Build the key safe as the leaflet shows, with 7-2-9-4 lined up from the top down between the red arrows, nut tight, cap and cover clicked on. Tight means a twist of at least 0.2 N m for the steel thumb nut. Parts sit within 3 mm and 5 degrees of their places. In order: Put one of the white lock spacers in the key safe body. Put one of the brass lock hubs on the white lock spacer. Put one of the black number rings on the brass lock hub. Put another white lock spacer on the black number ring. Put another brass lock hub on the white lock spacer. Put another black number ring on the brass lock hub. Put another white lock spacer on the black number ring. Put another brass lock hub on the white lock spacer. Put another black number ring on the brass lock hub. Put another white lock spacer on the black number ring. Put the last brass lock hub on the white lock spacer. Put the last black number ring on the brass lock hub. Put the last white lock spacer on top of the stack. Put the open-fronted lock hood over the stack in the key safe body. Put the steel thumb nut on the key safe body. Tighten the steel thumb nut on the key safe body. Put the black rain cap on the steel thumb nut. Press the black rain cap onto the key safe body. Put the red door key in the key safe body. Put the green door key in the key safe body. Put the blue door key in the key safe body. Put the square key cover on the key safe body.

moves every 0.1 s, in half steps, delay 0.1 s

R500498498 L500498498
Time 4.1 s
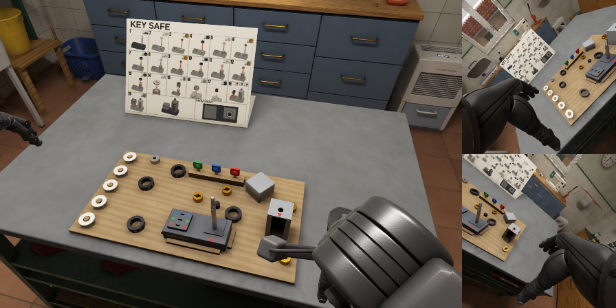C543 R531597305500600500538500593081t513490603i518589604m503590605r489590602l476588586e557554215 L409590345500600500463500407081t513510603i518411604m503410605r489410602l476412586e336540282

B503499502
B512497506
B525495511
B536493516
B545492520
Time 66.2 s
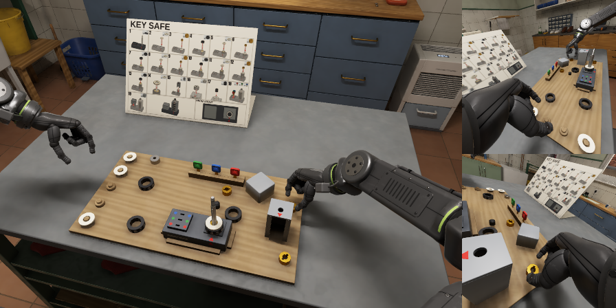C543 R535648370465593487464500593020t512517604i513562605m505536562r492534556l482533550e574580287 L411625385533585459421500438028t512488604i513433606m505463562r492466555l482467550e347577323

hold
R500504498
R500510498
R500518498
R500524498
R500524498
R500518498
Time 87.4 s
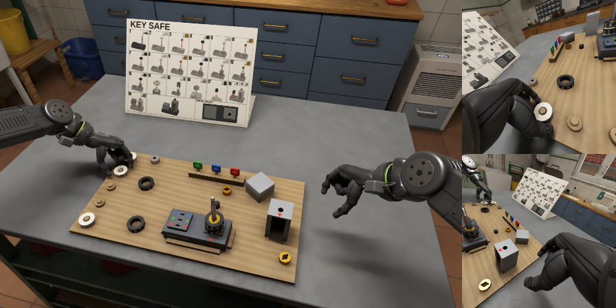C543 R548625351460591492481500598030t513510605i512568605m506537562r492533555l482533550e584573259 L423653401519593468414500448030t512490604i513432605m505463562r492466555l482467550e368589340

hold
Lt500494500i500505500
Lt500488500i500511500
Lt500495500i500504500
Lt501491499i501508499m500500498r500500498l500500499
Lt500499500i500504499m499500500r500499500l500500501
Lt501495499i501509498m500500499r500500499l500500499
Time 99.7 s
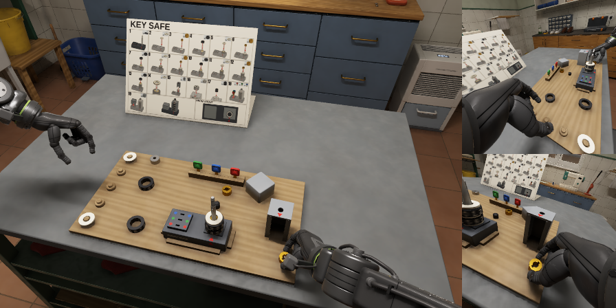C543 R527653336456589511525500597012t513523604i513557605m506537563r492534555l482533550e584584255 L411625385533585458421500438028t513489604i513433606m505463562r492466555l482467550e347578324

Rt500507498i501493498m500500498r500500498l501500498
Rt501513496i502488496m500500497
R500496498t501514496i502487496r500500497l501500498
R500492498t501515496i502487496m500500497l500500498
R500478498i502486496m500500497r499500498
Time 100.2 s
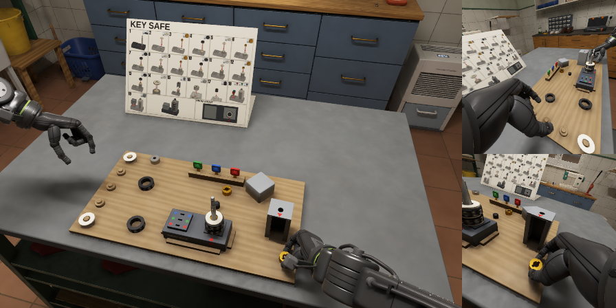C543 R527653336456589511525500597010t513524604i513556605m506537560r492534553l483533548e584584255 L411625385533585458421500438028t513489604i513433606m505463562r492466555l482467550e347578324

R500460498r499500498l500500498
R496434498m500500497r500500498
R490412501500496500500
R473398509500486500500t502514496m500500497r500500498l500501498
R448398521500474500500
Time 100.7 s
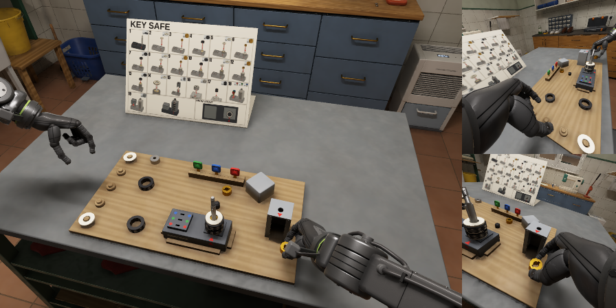C543 R526639337456589511523500597009t513525604i513556605m506537555r492534550l482533545e584580252 L411625385533585458421500438028t513489604i513433606m505463562r492466555l482467550e347578324

R417404532500460500500e491452571
R394410545500448500500m500501498r500501498l500501498e480438604
R380418548500440502500e466432622
R376424550500438502500
R384438546500442502500
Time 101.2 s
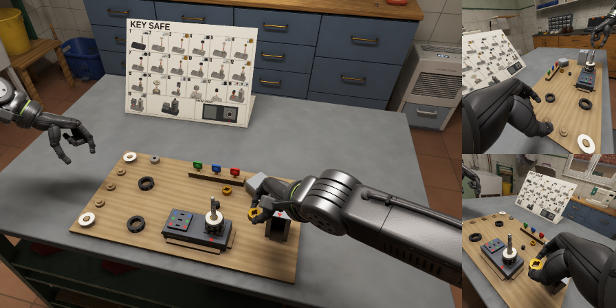C543 R505621345456589494487501599010t513524604i513556605m506538553r492535547l482535543e580568272 L411625385533585458421500438028t513489604i513433606m505463562r492466555l482467550e347578324

R401458538502452502500
R426478527502466502500t501514496r500501499
R455496516502478502500
R478504506
hold
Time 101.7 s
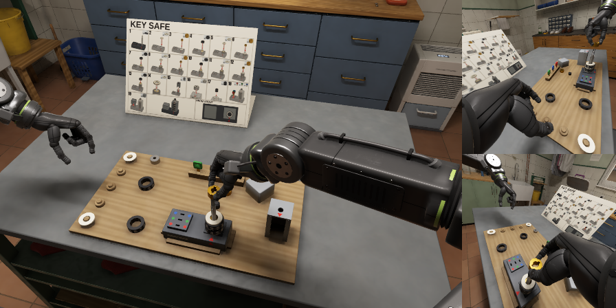C543 R490616351458589483463500593010t513524604i513556605m506538553r492536547l482535543e573565286 L411625385533585458421500438028t513489604i513433606m505463562r492466555l482467550e347578323

R500502498
hold
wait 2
R502500498
R502504496
R502510496
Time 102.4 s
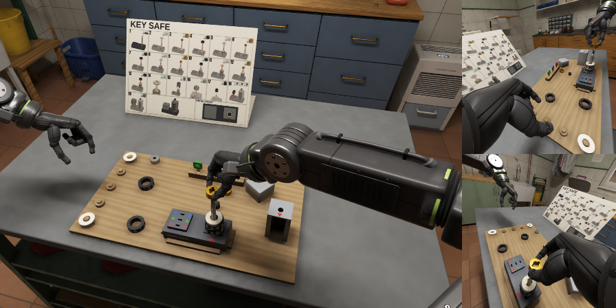C543 R490617351458589484463500593010t513524604i513556605m506538553r492536547l482535543e572565287 L411625385533585458421500438028t513489604i513433606m505463562r492466555l482467550e347578323

R502518496500500498500
R502526498
R502530498e497506508
R500534498e495508511
R500534496
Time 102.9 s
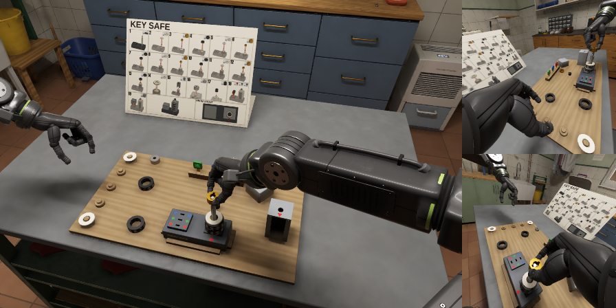C543 R490622351459590483463500593010t513524604i513556605m506538553r492536547l482535543e572567288 L411625385533585458421500438028t513489604i513433606m505463562r492466555l482467550e347578323

R500536496
R502538498
R502544498
R502546498
R502538498
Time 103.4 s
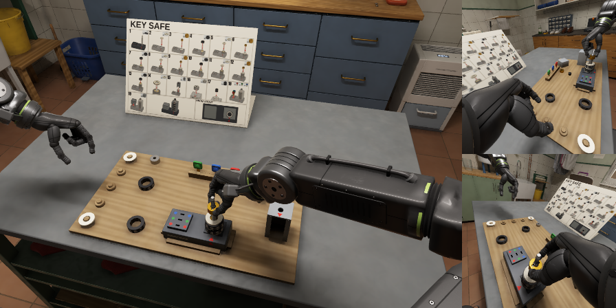C543 R490631351459590483463500593010t513524604i513556605m506538553r492536547l482535543e572570289 L411625385533585458421500438028t513489604i513433606m505463562r492466555l482467550e347578323

R502528498
hold
hold
hold
hold
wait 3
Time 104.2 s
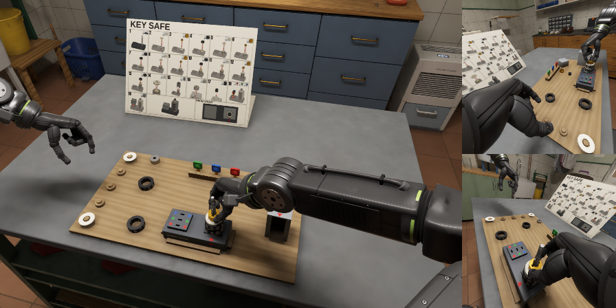C543 R490635351459590483463500593010t513524604i513556605m506538553r492536547l482535543e572572290 L411625385533585458421500438028t513489604i513433606m505463562r492466555l482467550e347578323

hold
Rt500507498i501493498 L507502493502508502500t500502500i500497500
Rt500501500i500499500 L515508486502518502500
R502498498t500499500i500501500 L530516477504532504500
R502496498t500498500i500502500 L541524470506546503500
R502486498t500498500i500502500e500502500 L550530461511558505500e542502542
R502474496t500498500i500503500e502486496 L556534456510566503500
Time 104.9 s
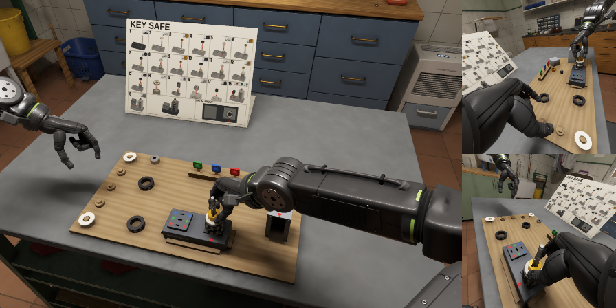C543 R490635351459590483463500593013t513522605i512557605m506538553r492536547l482535543e572572290 L415628382525586456413500451031t513491604i513431606m505463562r492466555l482467550e350579327

R504448496t500497500e503472490 L558534454512568503500
R508426495t500496500m500499504r500499503l501498502e504464483 L560536452512570503500
R530420497500502500500m500498506r500497504l500499504 L560536452512570501500
R560432496500506500500m500499507r500499506 L559536450512570499500
R600462496500510498500m500500505r500499503l500500502 L560536452512570499500e562512538
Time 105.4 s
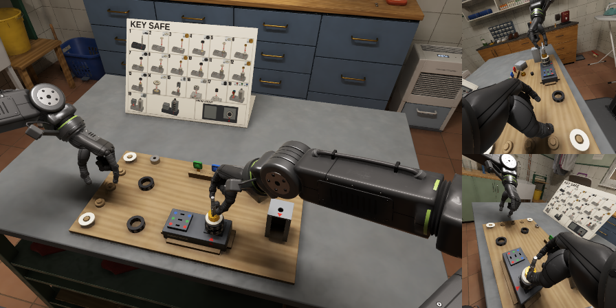C543 R493623351459590484463500593018t513518605i512560605m506536557r492534550l482533545e574567284 L427636372499591458400501504031t513491604i513431606m505463562r492466555l482467550e363581337

R632488497502512498500m499501504r500499503l500500503 L559536450512570497500e566510540
R652508497502514496500t499500500r500500502e538530414 L557534450512570497500e570506537
R660518496502514496500r500500502e532534416 L555536450510568495500e572500535
R658518496500514496500m500500501r500501502l501499502e525526425 L550530455510562495500e571494531
R652522495500514496500e518524438 L542530460508556495500e565488528
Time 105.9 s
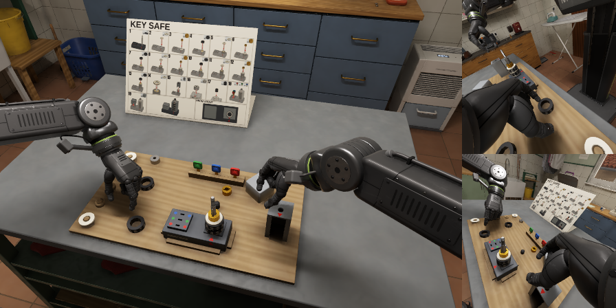C543 R522621351459590489472499596019t512517605i513561605m505537562r492533554l482533549e582572266 L439644363482594470415500552031t513491604i513431606m505463562r492466555l482467550e376582344

R634518497500514496500 L531520471506542495500e552492519
R610516497502512496500 L520514480504528498500e537498512
R576510497 L509506489e519502506
R546506497 Le511498505
R522502498500502498500
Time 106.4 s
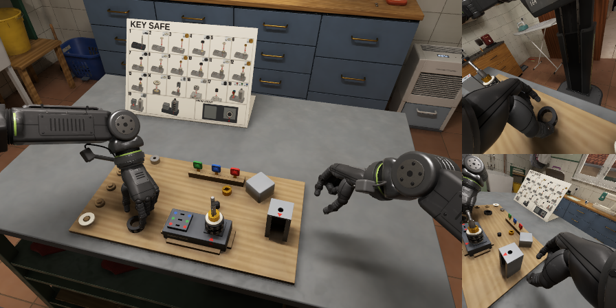C543 R545625351459591492480499598019t512517605i513561605m505536562r492534555l482532550e584575259 L444648358478595478430500571031t513491604i513431606m505463562r492466555l482467550e383581347

hold
hold
hold
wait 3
R494498499
hold
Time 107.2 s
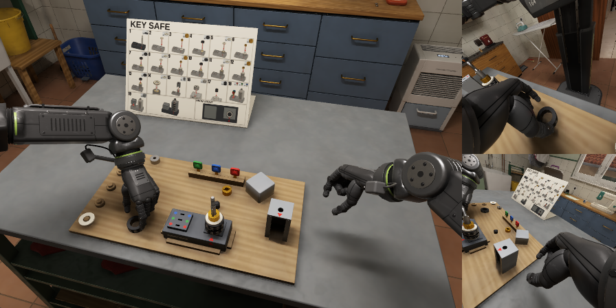C543 R548625351460591492481500598019t512517605i513561605m505536562r492534555l483532550e584576258 L444648358478595478430500571031t513491604i513431606m505463562r492466555l482467550e383580347

hold
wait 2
L496504498500502500500
R498498498 L494510499
L494518499500504500500
L496526498
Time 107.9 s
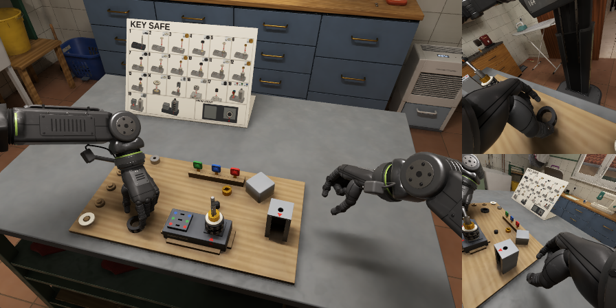C543 R548625351460591492481500598019t512517605i513561605m505536562r492534555l483532550e584576258 L444649358478595478430500572031t513491604i513431606m505463562r492466555l482467550e383580347

L498524498
L498520498
hold
hold
hold
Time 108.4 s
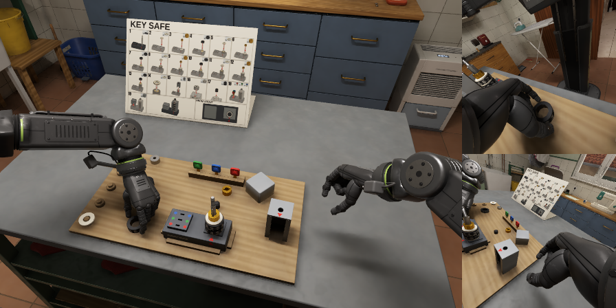C543 R548625351460591492481500598019t512517605i513561605m505536562r492534555l483532550e584576258 L443653358477595479431500573031t513491604i513431606m505463562r492466555l482467550e384583347

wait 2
Lt500494500i500505500
Lt500489500i500510500
Lt500495500i500503500
Lt500491499i500508499m500500498r500500499l500500499
Lt501486497i501513497m500500497r500500497l501500498
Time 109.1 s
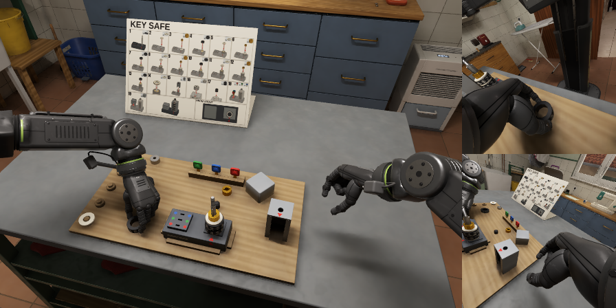C543 R548625351460591492481500598019t512517605i513561605m505536562r492534555l483532550e584576258 L443653358477595479431500573023t513484604i513435606m505463562r492466555l482467550e384583347

Lt501485497i501515497
L498498498t501485497i502516497m500500497l501500498
L498494498t501485497m500500497r500500498l501500498
L504484498500494498500r500500498
L512472497500484498500m500500497r500500498l500500498
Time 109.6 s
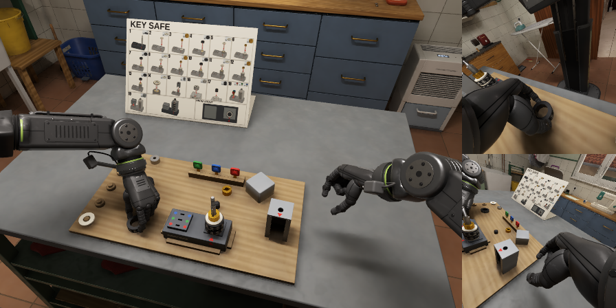C543 R548625351460591492481500598019t512517605i513561605m505536562r492534555l483532550e584576258 L443653358477595479431500573021t512483604i513437605m505463557r492466552l483467547e384583347

L522460496500466500500
L534452495500448500500m500500498r500500498l500500498
L546446494500434500500m500500498r500500498e467466487
L551444491500426500500e467464487
R498498498 L553442491500422498500e466458485
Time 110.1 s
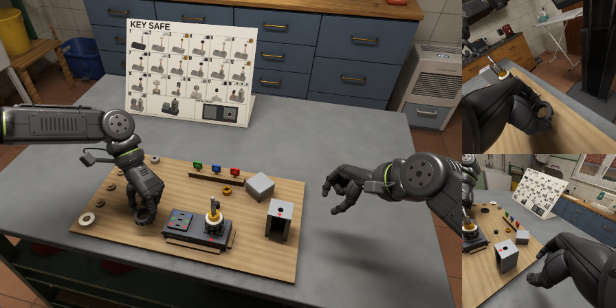C543 R548625351460591492481500598019t512517605i513561605m505536562r492534555l483532550e584576258 L450644357485595473412500548021t512483604i513437605m505463554r492466549l482467544e379579346

L553444491500420498500m500499499r500499499l500499499e470456485
L553444491500420498500e481446486
L555444489500420498500e488432485
L555442489500420498500e507414485
L555442487500420498500t502484497r500499499l500499499e525396484
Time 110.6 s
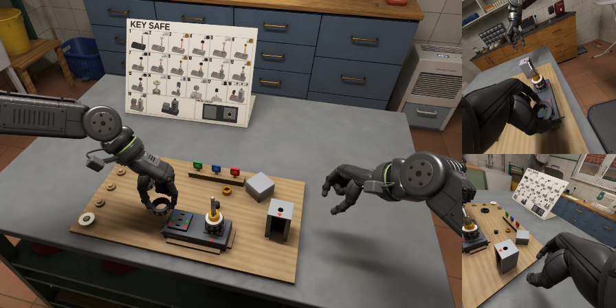C543 R548625351460591492481500598019t512517605i513561605m505536562r492534555l483532550e584575258 L464632355503595470401499487021t512483604i513437605m505462553r492466548l482466543e374564342

L553444487500424498500e544382480
L549448487500428498500e571368471
L545454488500434498500e604350454
L537460488500444498500e604368450
L529468487498454500500e557432470
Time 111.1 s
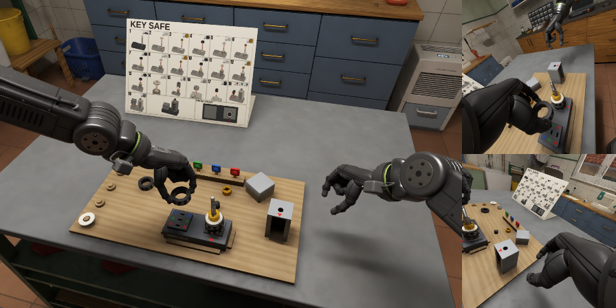C543 R548625351460591492481500598019t512517605i513561605m505536562r492534555l483532550e584575259 L474622354517595475418500443021t513483604i513437606m505462553r492465547l482465542e385542337

L525474489498462500500e512492497
L523476494500462498500e489526515
L528476495502454498500e496536524
L539476492502440498500e523528526
L547482489502434498500
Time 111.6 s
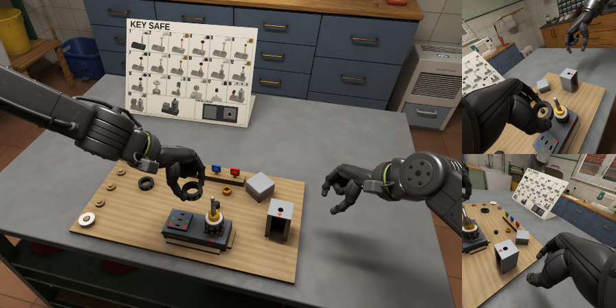C543 R548625351460591492481500598019t512517605i513561605m505536562r492534555l483532550e584575259 L481617352525595482443499418021t513483604i513437606m505462553r492465547l482465542e391538336

L549492487502434498500
L539502488500448498500
L525506491500464498500
L510506497
L502504498500492500500
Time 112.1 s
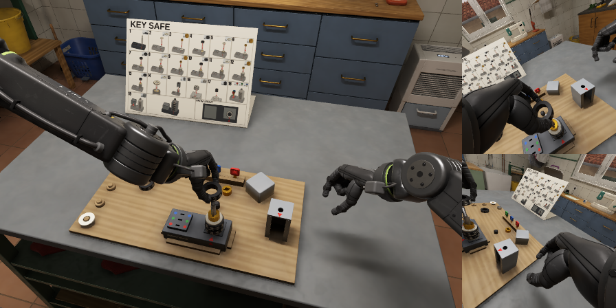C543 R548625351460591492481500598019t512517605i513561605m505536562r492534555l483532550e584575259 L489616351530595492475500403021t513483604i513437606m505462553r492465547l482465542e403539339

hold
hold
hold
hold
hold
L496500498
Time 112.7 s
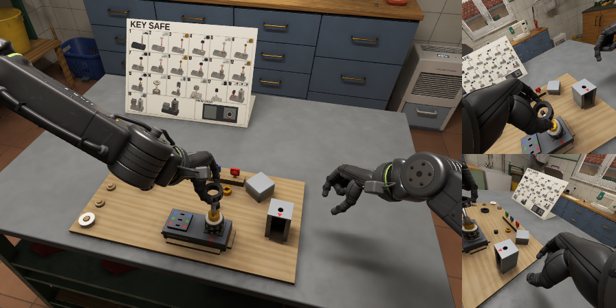C543 R548625351460591492481500598019t512517605i513561605m505536562r492534555l483532550e584575259 L490617351530595492476500403021t513483604i513437606m505462553r492465547l482465542e404539339

L496504498
L496512496500500502500
L498530496e519510506
L497548494500500504500
L498562496
L498564496
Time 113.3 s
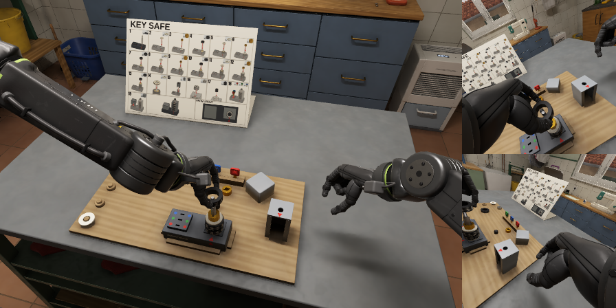C543 R548625351460591492481500598019t512517605i513561605m505536562r492534555l483532550e584575259 L489621351529595492476500403021t513483604i513437606m505462553r492465547l482465542e406541340

L496556498
L496544498
L498530498
L498522498
L498516498
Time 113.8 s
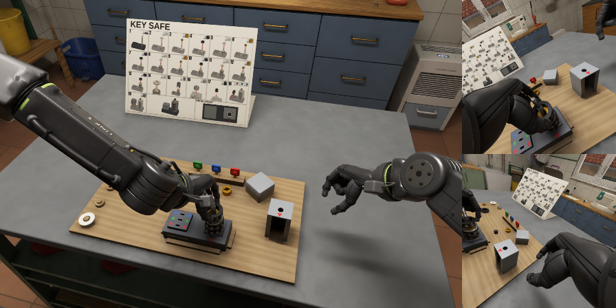C543 R548625351460591492481500598019t512517605i513561605m505536562r492534555l483532550e584575259 L489632351528596492475499403021t513483604i513437606m505462553r492465547l482465542e409549344

L498512498e506506501
hold
hold
hold
hold
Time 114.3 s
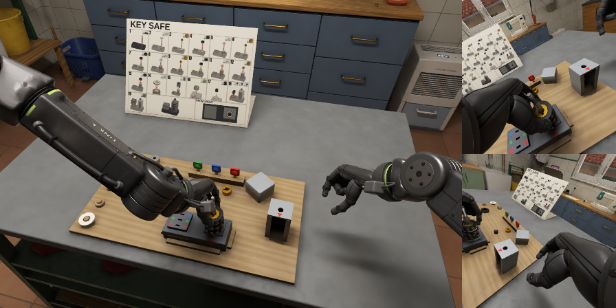C543 R548625351460591492481500598019t512517605i513561605m505536562r492534555l483532550e584575259 L489635350528596492475499403021t513483604i513437606m505462553r492465547l482465542e410550344

Lt501492499i501508499
Lt499500500i500501500
Lt500501500i500499500
Lt500501500i500498500
Lt500502500i500498500
Lt500503500i500497500
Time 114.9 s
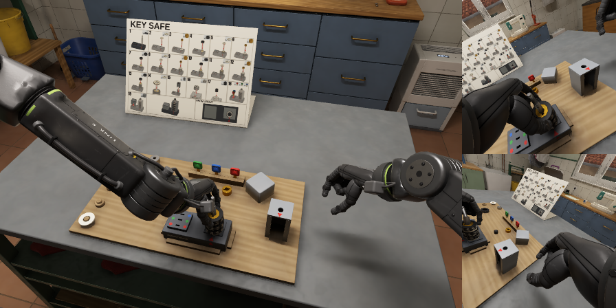C543 R548625351460591492481500598019t512517605i513561605m505536562r492534555l483532550e584575259 L489635350528596492476499403024t513485605i513434606m505462553r492465547l482465542e410550344

Lt500505500i500496500m500501503r500501503l500501503
Li499497500m500501506
Lm500501507r500501506l500502505
Lm500500505l500501503
Lm500500504l500500501
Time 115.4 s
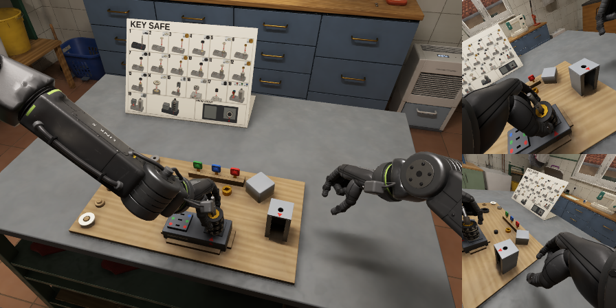C543 R548625351460591492481500598019t512517605i513561605m505536562r492534555l483532550e584575259 L489635351528596492476499403030t512490605i512431606m505464560r492466552l482467547e410550344

L498496500r500500503l501500503
L498490498
L498482498
L492464501500498500500l500500501
L485440510500496498500
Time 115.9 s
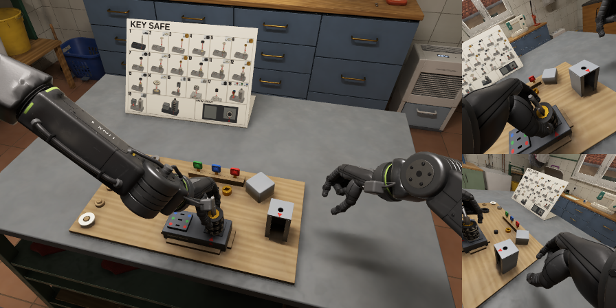C543 R548625351460591492481500598019t512517605i513561605m505536562r492534555l483532550e584575259 L489632351528596492476499403030t512490605i512431606m505464562r492466555l482467550e409548344

L469434527500490498500e456456480
L447444549500482496500e438466482
L423476572499472494500e427492491
L404508590499466492500e406538507
L391534601499462492500e393578517
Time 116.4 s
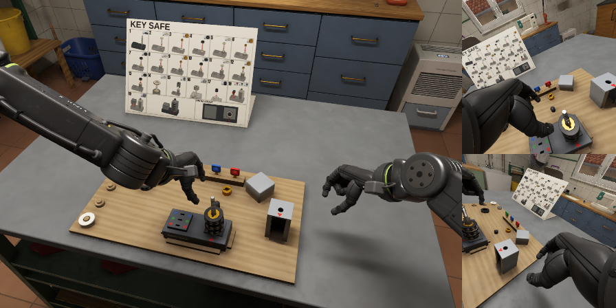C543 R548625351460591493481500598019t512517605i513561605m505536562r492534555l483532550e584575259 L478624362532595496490500401030t512490605i512431606m505464562r492466555l482467550e396544341

L386548606501460492500e389594515
L384552606501460492500e396600506
L384554606503460492500
L386554606503460492500
L386554606503458492500e439572488
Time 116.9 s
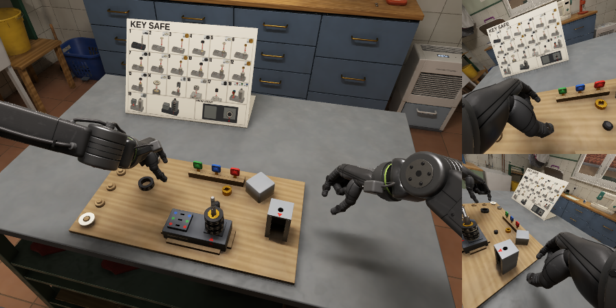C543 R548625351460591493481500598019t512517605i513561605m505536562r492534555l483532550e584575258 L455634385538592506518499402030t512490605i512431606m505464562r492466555l482467550e375563342

L388552606503458492500
L388552604505460491500
L397546597505462493500
L410540585505468493500e492532499
L432530565504474496500
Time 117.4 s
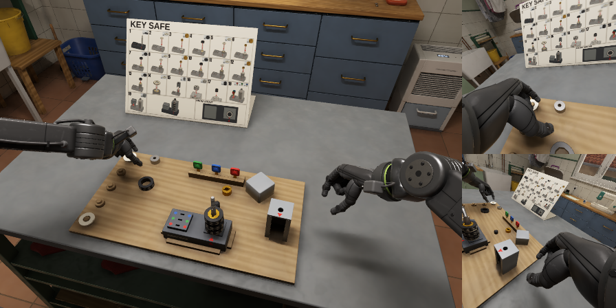C543 R548625351460591492481500598019t512517605i513561605m505536562r492534555l483532550e584575258 L433645407540590519544499410030t512490605i512431606m505464562r492466555l482467550e367574340

L454520543504482498500
L476510522
L489504511
hold
hold
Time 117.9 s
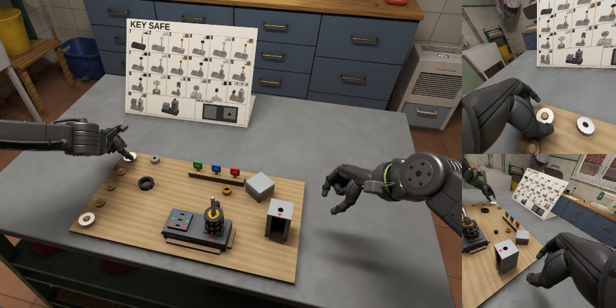C543 R548625351460591492481500598019t512517605i513561605m505536562r492534555l483532550e584575258 L426648413539589523551500414030t512490605i512431606m505464562r492466555l482467550e367576340

L500498498
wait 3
L498504498
L500510498
L500520498
L500526500
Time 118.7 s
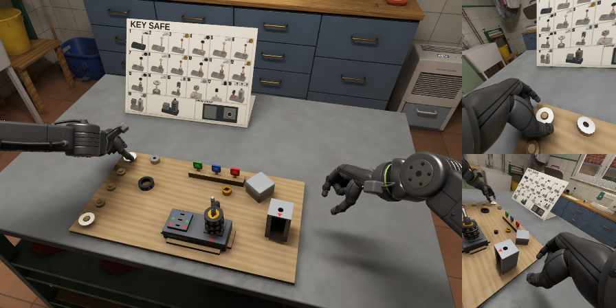C543 R548625351460591492481500598019t512517605i513561605m505536562r492534555l483532550e584575258 L427649413539589523551500414030t512490605i512431606m505464562r492466555l482467550e368577340

L500530500
L500528498
L500520498
L498512498
hold
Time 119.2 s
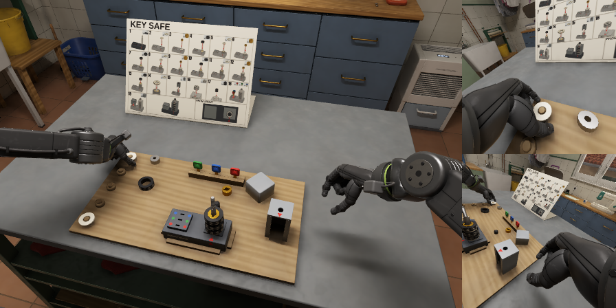C543 R548625351460591492481500598019t512517605i513561605m505536562r492534555l483532550e584575258 L427654413539589523551500414031t513490605i512431606m505464562r492466555l482467550e369580341

hold
Lt500496500i500503500
Lt500491499i501507499m500500498r500500498l500500498
Lt500488499i501511499m500500497
Lt500490499r500500497l501500498
L500500498t499497500i500502500m500500497l501500498
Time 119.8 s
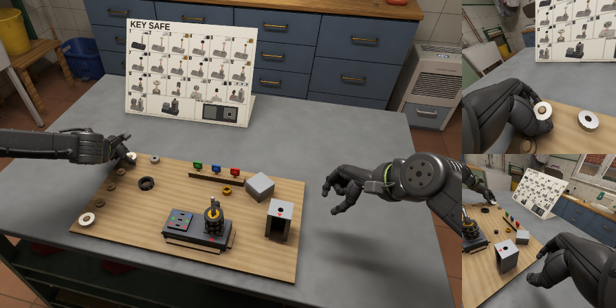C543 R548625351460591492481500598019t512517605i513561605m505536562r492534555l483532550e584575259 L427654413539589523551500414020t514483604i514438605m505464559r492466553l482467548e369580341

L500496498i499500500m500500497r499500498
L500492498t498501500i499499500m500500499r499499499l500499499
Li499499500m500500501r499500500l500500501
Lm500500503r500500502
Lt500505500i500495500m500500503
